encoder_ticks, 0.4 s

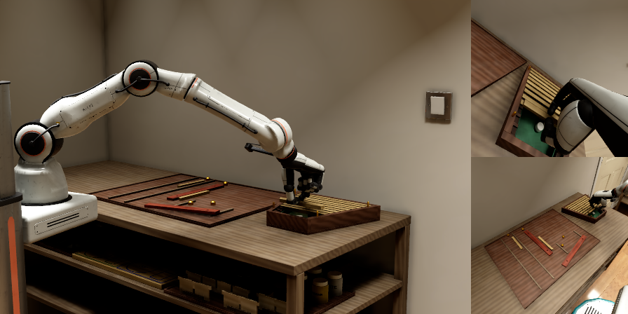R joints 63 53 66 39 49 -97, 538 -626 892, 12 -2 -99, 97 -22 12, 0, tips 24 52 155, 26 81 157, 9 64 89, -14 61 79, -31 60 72. Torso joints 530. Base. Camera -1377 -1425 1414, 87 47 -18, 47 -88 0
2763,2654,2795,2495,2609,946,0,24,52,155,26,81,157,9,64,89,-14,61,79,-31,60,72,530,0,0,2048

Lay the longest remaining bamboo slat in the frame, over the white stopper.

2761,2653,2803,2505,2598,943,0,25,56,152,27,77,155,9,64,89,-14,61,79,-31,60,72,530,0,0,2048
